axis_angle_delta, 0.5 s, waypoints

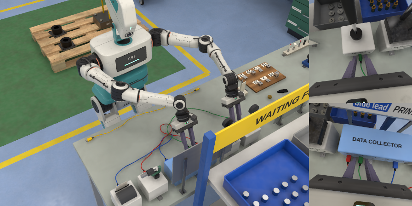R 683 -6 53, 42 -3 -91, -7 -100 0, 34. L 707 315 51, 42 -3 -91, -7 -100 0, 30. Base. Camera 1409 -738 1412, -57 40 -71, 59 81 -1

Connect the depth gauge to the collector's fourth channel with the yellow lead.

right position: -3.1 -1.8 2.8; rotation: 0.00 0.01 -1.00 4.3
left position: -3.1 0.3 2.9; rotation: 0.00 0.01 1.00 4.8
